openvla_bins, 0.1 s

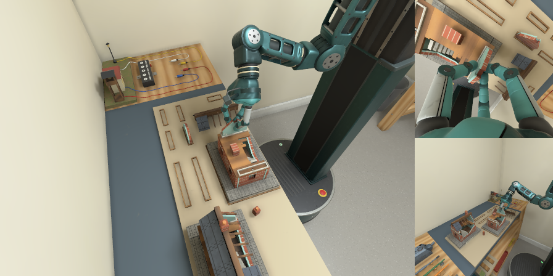R 84 -51 727, -20 72 67, -33 -69 64, 9, tips 0 -22 153, 7 4 152, -7 4 148. Base. Camera 705, -4 -60 -80

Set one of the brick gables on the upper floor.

128 128 128 128 128 128 20 128 126 127 130 129 128 128 128 128 128 128 128
